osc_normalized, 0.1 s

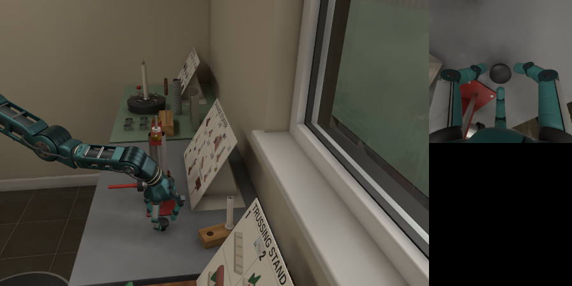R 575 -384 41, 0 0 -100, -100 8 0, 56, tips 0 -37 152, 32 18 152, -31 18 152. Base. Camera 328 -1261 766, 40 80 -45, 90 -44 1

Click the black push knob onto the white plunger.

[-0.001, 0.001, -0.011, 0.000, 0.004, 0.003, 0.23, 0.000, 0.000, 0.000, 0.000, 0.000, 0.000, 0.000, 0.000, 0.000, 0.000, 0.000, 0.000]
